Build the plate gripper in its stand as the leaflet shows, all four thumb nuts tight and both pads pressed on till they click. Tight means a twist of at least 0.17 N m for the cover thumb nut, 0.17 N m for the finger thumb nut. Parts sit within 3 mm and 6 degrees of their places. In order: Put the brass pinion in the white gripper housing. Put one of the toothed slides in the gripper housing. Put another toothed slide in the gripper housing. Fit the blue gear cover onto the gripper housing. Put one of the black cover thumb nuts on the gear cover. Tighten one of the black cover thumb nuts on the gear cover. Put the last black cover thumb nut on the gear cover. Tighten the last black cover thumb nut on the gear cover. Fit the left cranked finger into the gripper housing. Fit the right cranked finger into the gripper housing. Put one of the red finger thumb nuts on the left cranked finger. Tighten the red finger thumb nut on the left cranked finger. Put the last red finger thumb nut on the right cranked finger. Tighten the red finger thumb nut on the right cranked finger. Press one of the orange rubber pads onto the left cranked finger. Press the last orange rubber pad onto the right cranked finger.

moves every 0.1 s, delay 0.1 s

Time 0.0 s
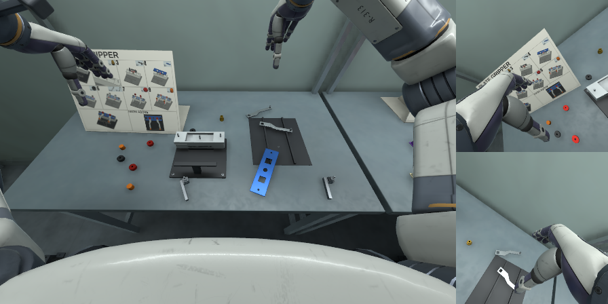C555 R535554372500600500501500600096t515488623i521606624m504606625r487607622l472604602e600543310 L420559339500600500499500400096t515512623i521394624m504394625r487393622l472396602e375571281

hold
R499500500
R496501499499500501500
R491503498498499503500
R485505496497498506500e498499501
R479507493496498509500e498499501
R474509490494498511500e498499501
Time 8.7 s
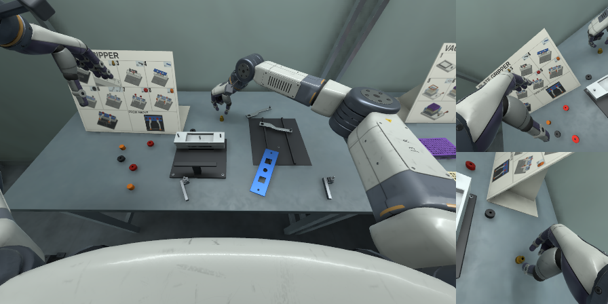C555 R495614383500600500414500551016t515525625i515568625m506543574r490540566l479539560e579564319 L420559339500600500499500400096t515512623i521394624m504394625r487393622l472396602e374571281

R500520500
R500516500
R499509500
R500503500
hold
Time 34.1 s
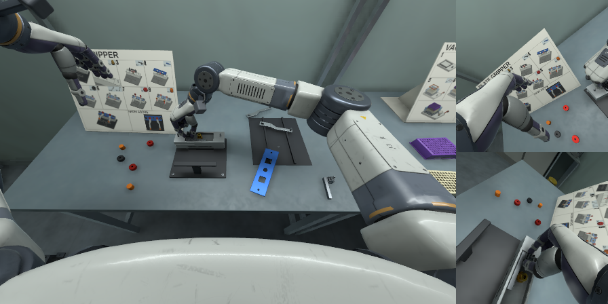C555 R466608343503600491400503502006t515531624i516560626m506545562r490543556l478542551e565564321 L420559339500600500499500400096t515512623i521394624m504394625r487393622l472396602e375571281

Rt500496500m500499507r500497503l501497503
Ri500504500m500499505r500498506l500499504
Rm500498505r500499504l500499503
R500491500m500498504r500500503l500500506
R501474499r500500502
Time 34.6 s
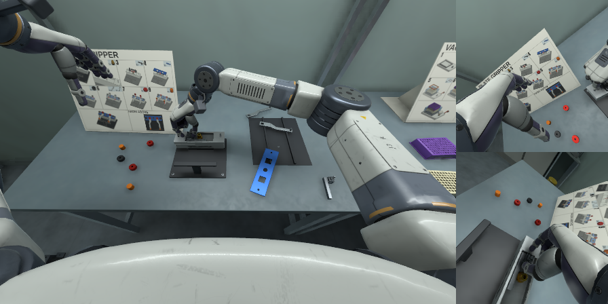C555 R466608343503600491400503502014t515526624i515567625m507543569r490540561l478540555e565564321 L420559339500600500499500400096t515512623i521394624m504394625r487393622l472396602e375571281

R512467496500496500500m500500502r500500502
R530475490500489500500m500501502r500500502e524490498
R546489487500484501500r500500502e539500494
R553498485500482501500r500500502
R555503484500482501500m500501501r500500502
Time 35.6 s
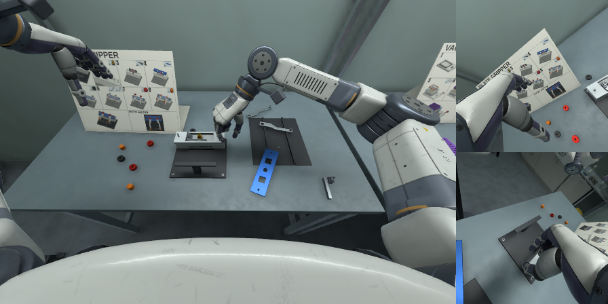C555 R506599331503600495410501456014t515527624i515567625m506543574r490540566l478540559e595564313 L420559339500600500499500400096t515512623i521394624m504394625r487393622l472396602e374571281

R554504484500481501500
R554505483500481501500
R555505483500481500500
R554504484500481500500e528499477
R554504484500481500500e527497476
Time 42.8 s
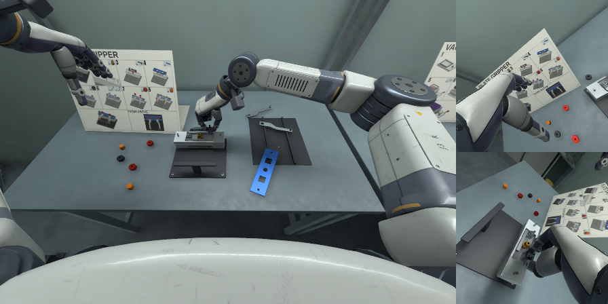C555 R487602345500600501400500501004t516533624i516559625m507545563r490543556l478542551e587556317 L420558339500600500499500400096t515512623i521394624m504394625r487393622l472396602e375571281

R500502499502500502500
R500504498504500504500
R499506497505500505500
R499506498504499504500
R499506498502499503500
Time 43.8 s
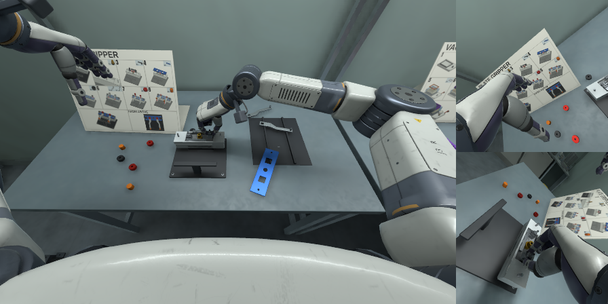C555 R486607344493600507400493500004t516533624i516559625m507545563r490543556l478542551e590561316 L420558339500600500499500400096t515512623i521394624m504394625r487393622l472396602e375571281

R500504501
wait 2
R500500500
hold
Rt501515495i502487495
Rt501507498i501494498
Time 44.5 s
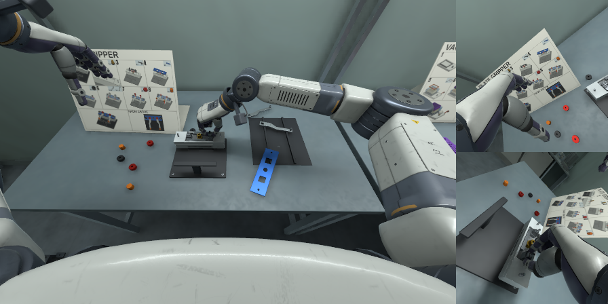C555 R486608344493600507400493500004t516533624i516559625m507545563r490543556l478542551e590562316 L420558339500600500499500400096t515512623i521394624m504394625r487393622l472396602e375571281

Rt500499500i500501500
Rt500497500i500502500
Rt500495500i500503500
Rt500493500i500506500m500500502r500499502l500499501
Rt499496500m500500504r500500504l501498505
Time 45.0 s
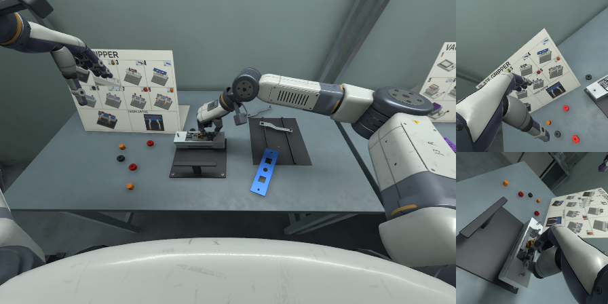C555 R486608344493600507400493500007t516531624i516561626m507545563r490543556l478542551e590562316 L420558339500600500499500400096t515512623i521394624m504394625r487393622l472396602e375571281

Rm500499504r500499504l500499503
Ri499501500m499499507r500497504l501499506
R500495500m499500504r500498504l500499504
R500487500m500501504r500499505
R501481500m500500502l500500502
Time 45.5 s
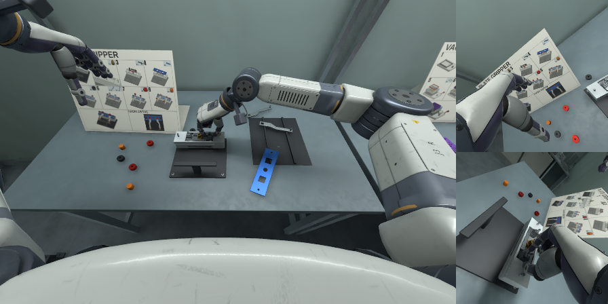C555 R486608344493600507400493500014t515526624i515567626m506544570r490540562l479540557e590562316 L420558339500600500499500400096t515512623i521394624m504394625r487393622l472396602e375571281

R502482499m500500502
R502488499m500500502
Rm500500502
R500499500
hold
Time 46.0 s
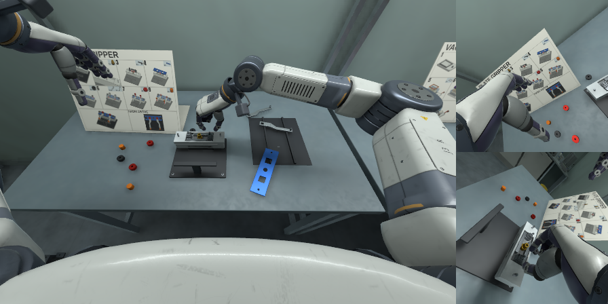C555 R486601344493600507400493500014t515526624i515567626m506544573r490540566l478540559e591559316 L420558339500600500499500400096t515512623i521394624m504394625r487393622l472396602e375571281

hold
R500499500 L500499500
R500495500e500493500 L500495500e500495500
R500489500e500486500 L500489500e500488499
R500481500e500479500 L500481500e500481499
R500476499e500476500 L500475499e500476500
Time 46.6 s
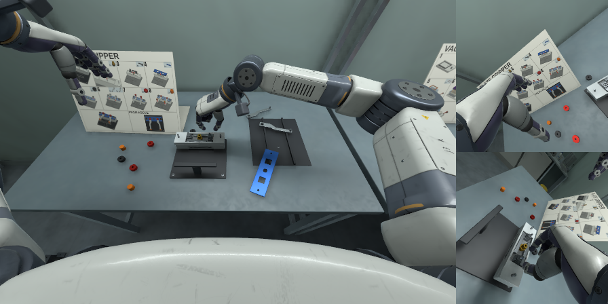C555 R486601344493600507400493500014t515526624i515567626m506544574r490540566l478540559e591558315 L420558339500600500499500400096t515512623i521394624m504394625r487393622l472396602e375571281

R500470500e500473500 L500470499e501473503
R500471500e500474500 L500472500e501474503
R500475500e500477500 L500476501e501476502
R500479500e500479500 L500479501e500478500
R500479500e500479500 L500478500e500478500
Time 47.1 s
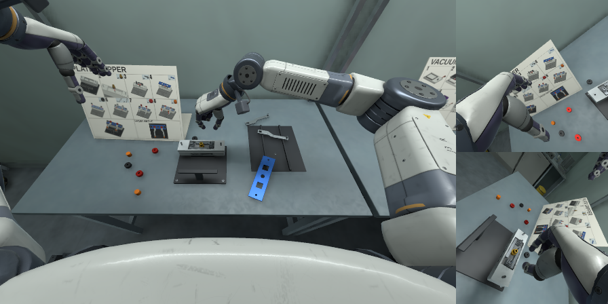C555 R486599344493600507400493500014t515526624i515567626m506544574r490540566l478540559e590556316 L420557339500600500499500400096t515512623i521394624m504394625r487393622l472396602e375569282

R500479500e500479500 L500479500e500478499
R500477500e500477500 L500477500e500477500
R500477500e500477500 L500477500e500477500
R500478500e500478500 L500478500e500478500
R500480500e500479500 L500480500e500479499
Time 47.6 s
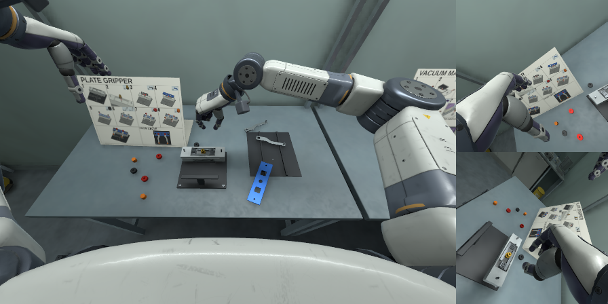C555 R486599344493600507400493500014t515526624i515567626m506544574r490540566l478540559e590557316 L420557339500600500499500400096t515512623i521394624m504394625r487393622l472396602e375570282

R500483500e500480500 L500483500e498480496
R500489500e500485500 L500488500e498485496
hold
hold
hold
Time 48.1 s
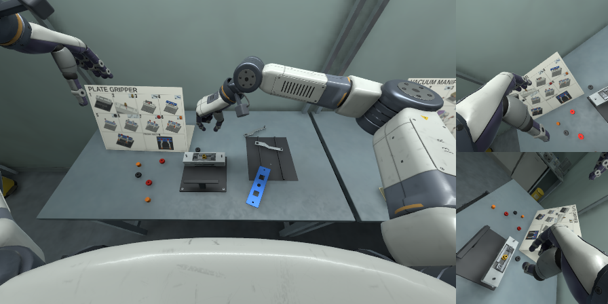C555 R486601344493600507400493500014t515526624i515567626m506544574r490540566l478540559e591558316 L420559339500600500499500400096t515512623i521394624m504394625r487393622l472396602e374571281

hold
hold
hold
B500500506
L500500500 B500500518
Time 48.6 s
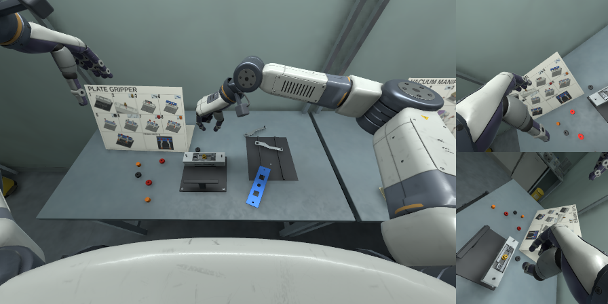C555 R486601344493600507400493500014t515526624i515567626m506544574r490540566l478540559e591558316 L420559339500600500499500400096t515512623i521394624m504394625r487393622l472396602e374571281

B500500534
B500500549
B500500561
B500500569
B500500574
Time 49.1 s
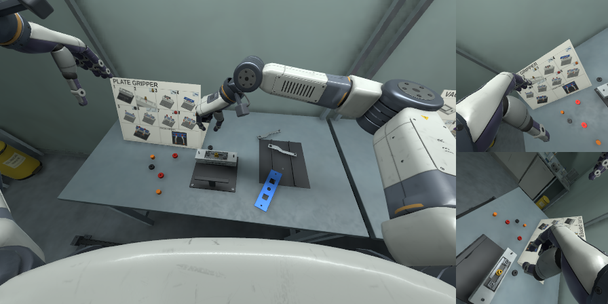C555 R486601344493600507400493500014t515526624i515567626m506544574r490540566l478540559e590558315 L420559339500600500499500400096t515512623i521394624m504394625r487393622l472396602e374571281

B500500576
B500500573
B500500567
B500500557
B500500546
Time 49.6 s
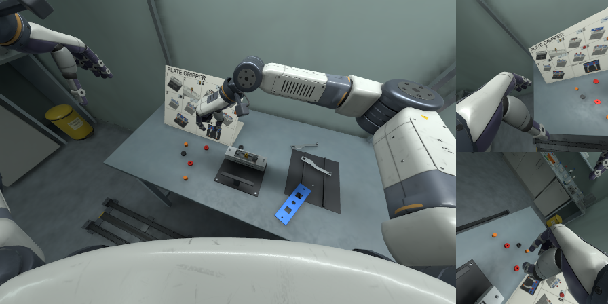C555 R486601344493600507400493500014t515526624i515567626m506544574r490540566l478540559e589558317 L420559339500600500499500400096t515512623i521394624m504394625r487393622l472396602e374571278

B500500531
B500500514
hold
hold
Ri500501500m500500501 B500500501
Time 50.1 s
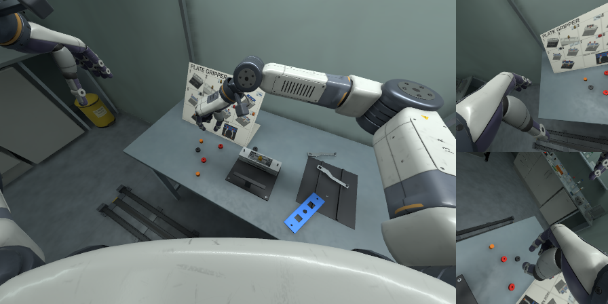C555 R486601344493600507400493500014t515526624i515567626m506544574r490540566l478540559e591558316 L420559339500600500499500400096t515512623i521394624m504394625r487393622l472396602e375571281

Rt500493501i501509501m499501507
Rt500480502i501521502m498507527
Rt500469500i504530500m498531546
Rt500469497i507526498m499552541
Ri506518496m501549522
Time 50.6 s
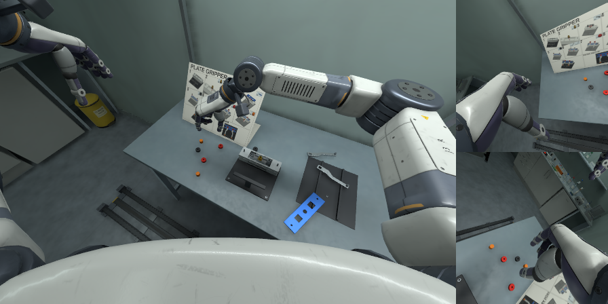C555 R487601344493600507400493500046t515508626i516588628m504551603r490540566l478540559e591558316 L420559339500600500499500400096t515512623i521394624m504394625r487393622l472396602e375571281

Ri505508498m503534505
Rm502516500
hold
hold
hold
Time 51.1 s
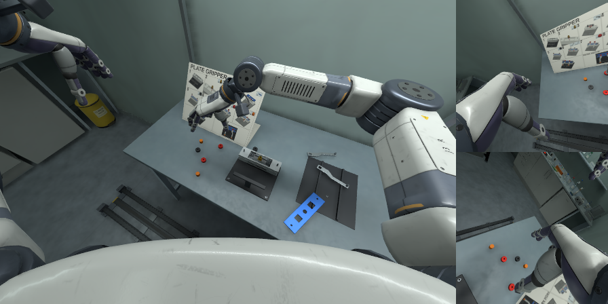C555 R486601344493600507400493500096t515488623i524605624m506606625r490540566l478540559e591558316 L420559339500600500499500400096t515512623i521394624m504394625r487393622l472396602e375571281

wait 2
R502501499500498500500t500501501i500499500m500499500
R513506492500491499500t500517502i500488501m500488500
R527512484499482498500i500487501
R538516478499474498500i500487500m500488500
R543518475499470498500t500499500i500499500m500499500
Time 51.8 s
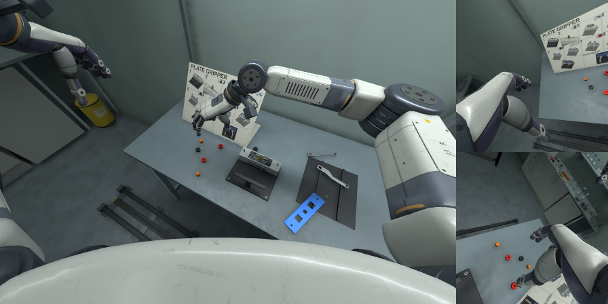C555 R492603341494600506401495488079t515501625i524595626m506596625r490540566l478540559e594561314 L420559339500600500499500400096t515512623i521394624m504394625r487393622l472396602e375571281

R544519473499468497500t500506500i500496500m500494500r500500499l501500499e521514487
R544520473499468497500t500503500i500499500m500499500r500500501l500499500e519508488
R544520473499468497500t500510500i500495500m500495500r500500499l500500499
R544520473499468497500t501513499i500493500m500495500r500500497l500500497
R545520473499468496500t500497500i500499500m500498500r500500501l500500501
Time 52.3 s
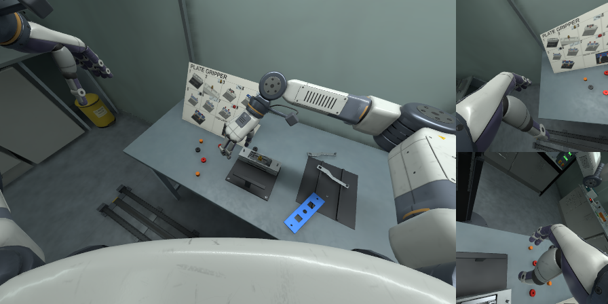C555 R513612328495600502421498439066t515508625i524589626m506590625r490540566l478539559e605567308 L420558339500600500499500400096t515512623i521394624m504394625r487393622l472396602e375571281

R545520473499468496500i500502500r500500502
R544520473499468497500t500490500l500500502
R544520473498468498500m500501500e514503488
R545520473498468498500e515501487
R545520473498469499500e515502486
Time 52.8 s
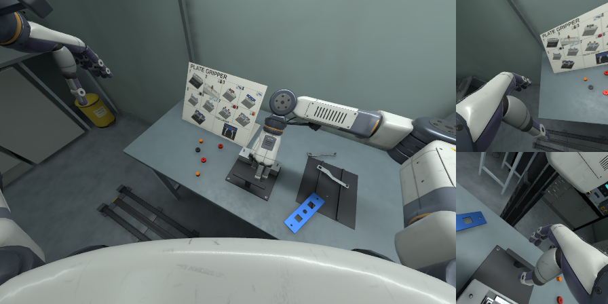C555 R536622314499600500465499407068t515505625i524588626m506588625r490540566l478539560e612571301 L420559339500600500499500400096t515512623i521394624m504394625r487393622l472396602e375571281

R545520472498469499500e515502485
R545520473498468499500
R545519473498468499500
R544519473498468499500e516493484
R544520473498468498500e517489484
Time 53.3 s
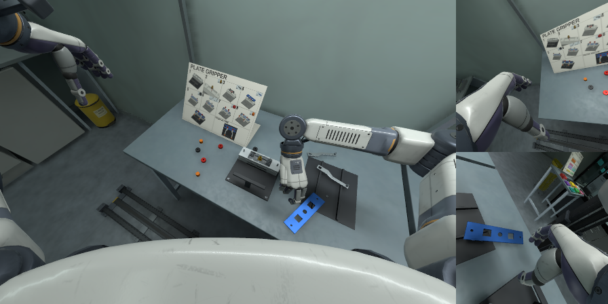C555 R558632300500600497518497402068t515505625i524588626m506588625r490540566l478539560e621572293 L420559339500600500499500400096t515512623i521394624m504394625r487393622l472396602e374571281

R542520475498470498500e516487485
R534522479498476499500e511494487
R523521486499483499500
R512514493
R504506498500497499500
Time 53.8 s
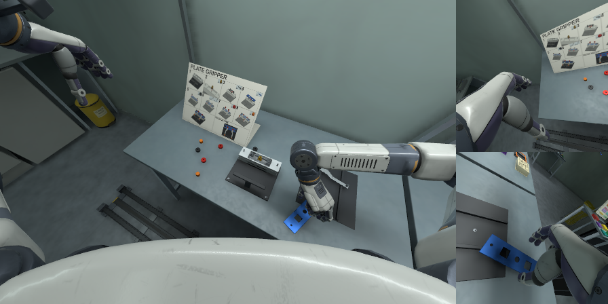C555 R576643289503600495559494420068t515505625i524588626m506589625r490540566l478539560e627568286 L420559339500600500499500400096t515512623i521394624m504394625r487393622l472396602e374571281

hold
hold
hold
R499512499
R499523499
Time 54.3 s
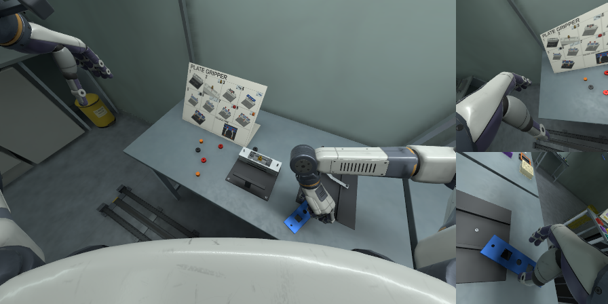C555 R578644288504600495561493421068t515505625i524588626m506589625r490540566l478539560e627569285 L420559339500600500499500400096t515512623i521394624m504394625r487393622l472396602e374571281

R499527499500501501500
R499523500
R499520500
R499517499
R500510500
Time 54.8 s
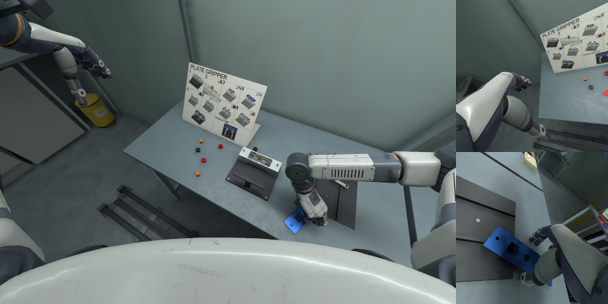C555 R577656288504600495561494421068t515505625i524588626m506589625r490540566l478539560e625574286 L420559339500600500499500400096t515512623i521394624m504394625r487393622l472396602e374571281

hold
hold
hold
Rt500504500i500496500m500495500
hold
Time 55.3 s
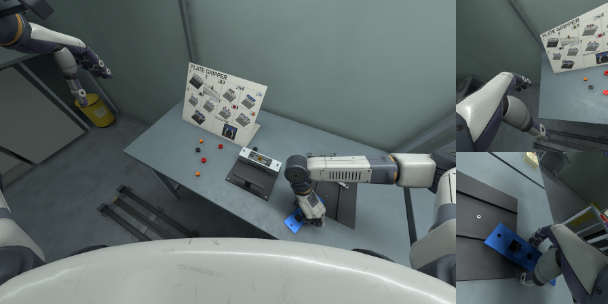C555 R577658288503600496561495421068t515505625i524588626m506588625r490540566l478539560e625575287 L420559339500600500499500400096t515512623i521394624m504394625r487393622l472396602e375571281

Ri500496500m500495500
Rt500505500i500496500m500495500
Ri500496500m500495500
Ri500495500m500495500
Rt500505500i500495500m500495500
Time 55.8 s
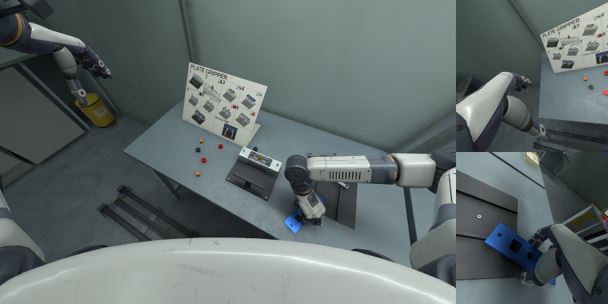C555 R577658288503600496561495421059t515507624i524581626m506580625r490540566l478539560e625575286 L420559339500600500499500400096t515512623i521394624m504394625r487393622l472396602e375571281

Rt500505500i500495500m500501500
Rt500505500i500495500
Rt500501500i500494500
Rt500506500i500498499m500496499r500500499
Rt501514499i499496499m500491498r500500497l501500498
